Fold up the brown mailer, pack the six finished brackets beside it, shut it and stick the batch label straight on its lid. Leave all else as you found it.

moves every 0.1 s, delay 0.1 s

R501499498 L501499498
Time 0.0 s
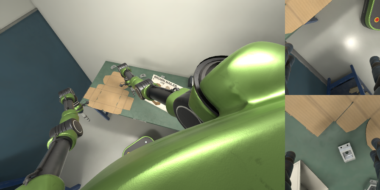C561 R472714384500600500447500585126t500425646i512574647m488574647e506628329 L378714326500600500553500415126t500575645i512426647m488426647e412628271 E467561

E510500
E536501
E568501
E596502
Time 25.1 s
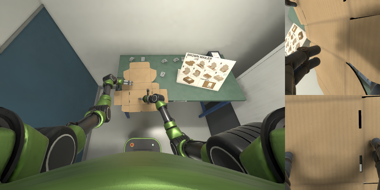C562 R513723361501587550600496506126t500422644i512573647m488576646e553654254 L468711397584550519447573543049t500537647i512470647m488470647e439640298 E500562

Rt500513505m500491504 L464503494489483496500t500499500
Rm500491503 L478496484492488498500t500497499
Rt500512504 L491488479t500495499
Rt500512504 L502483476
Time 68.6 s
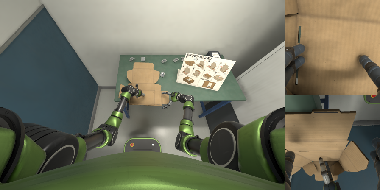C562 R550720354428570503501506400126t500425645i512574647m488574646e560654259 L490722369498595532600503496093t500555646i512446647m488445647e451652271 E500562

R487488525 Lm500506502
R490485528
R489486527m500500501
R482487523
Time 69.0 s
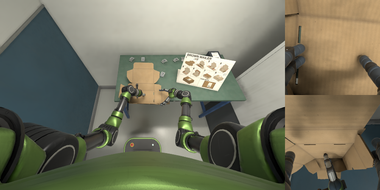C562 R545715363428570503502506400126t500425645i512574647m488575646e561653265 L490722369498595532600504496093t500555646i512446647m488445647e451652271 E500562

R476490518
R470494510m500497501 Lt500504500
R469497503m500496501 Lm500506501
R477501498m500495502
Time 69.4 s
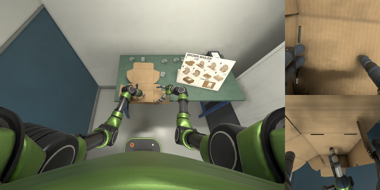C562 R536713367429570502502506400126t500425645i512574647m488578645e559653267 L490722369498595532600504496093t500556646i512446647m488445647e451652271 E500562

R490502497m500494502
R515502500m500491503
R536500503m500489504 Lm500507502
R549495510498500500500m500490504
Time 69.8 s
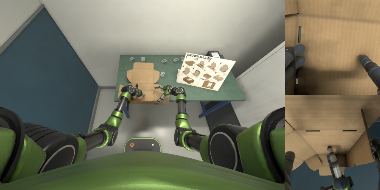C562 R538713366428570502502506400126t500425645i512574647m488575646e560653267 L490722370498595532600503496093t500556646i512446647m488445646e451652271 E500562

R551489514495498499500
R546489510490493498500
R540493503486490497500m500501500
R528503506486490497500m500504498
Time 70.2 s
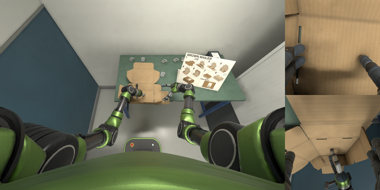C562 R553710369429570495506499400126t500425645i512574647m488569648e564650274 L490722369498595532600503496094t500556646i512446647m488445646e451652271 E500562

R516513516489493497500m500505498
R503523526
R494528530 Lt500503500
R485524524
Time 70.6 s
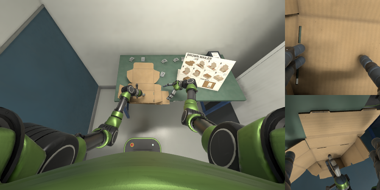C562 R558716375431570480514487402126t500425645i512574647m488574647e572641294 L490722369498595532600503496094t500556646i512446647m488445646e451652271 E500562

R480516514500500499500
R478503503
R480492495
R484482489
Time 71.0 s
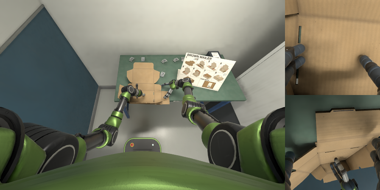C562 R552719378432571480514486402126t500425645i512574647m488574647e571638299 L490722369498595532600503496093t500556646i512446647m488445646e451652271 E500562

R486477485
R483477485
R477481488t500501501 Lt500503499
R471488495
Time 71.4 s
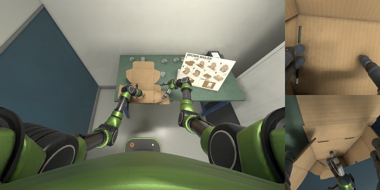C562 R546710373432571481514487402126t500424645i512574647m488574647e565646286 L490722369498595532600503496093t500556646i512446647m488445646e451652271 E500562

R468496501
R468502506
R475506507t500501500
R502507505
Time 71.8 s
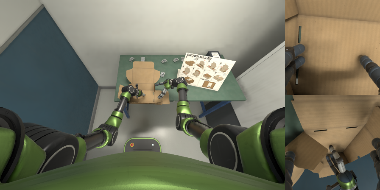C562 R537710374432571481514487402126t500424646i512574647m488574647e562647285 L490722369498595532600504496094t500556645i512446647m488445646e451652271 E500562

R528506502 Lt500502501
R533504500t500501500
R522502500
Rt500499500 Lm500507502
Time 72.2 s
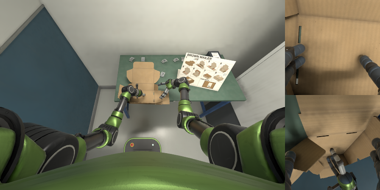C562 R544711374432570481514487402126t500426646i512574647m488574647e565645287 L490722369498595532600504496093t500556645i512446647m488445646e451652271 E500562

hold
hold
Lm500508502
R510500498502501500500
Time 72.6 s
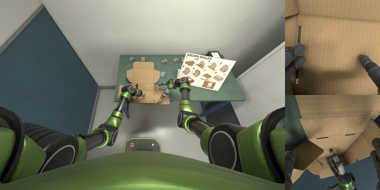C562 R544711374432571481514487402126t500425646i512574647m488574647e565645288 L490722369498595532600503496093t500556645i512446647m488445646e451652271 E500562

R529499493507504501500
R540503483511508503500
R538511471515511504500
R518515469513510503500
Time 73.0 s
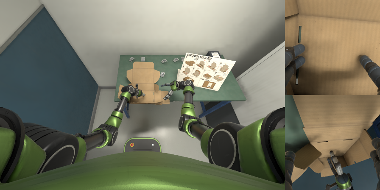C562 R554711371430571491509495400126t500425646i512574647m488574647e567647282 L490722369498595532600503496093t500556645i512446647m488445646e451652271 E500562

R492515476508506502500
R475510491
R470507503
R475503513
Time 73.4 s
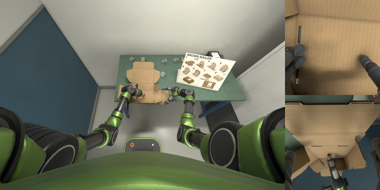C562 R552716364428569502502505400126t500425646i512574647m488574647e563652269 L490722370498595532600503496093t500556646i512446647m488445646e451652272 E500562

R481500520
R483498523
R480497521
R476497515 Lm500508503
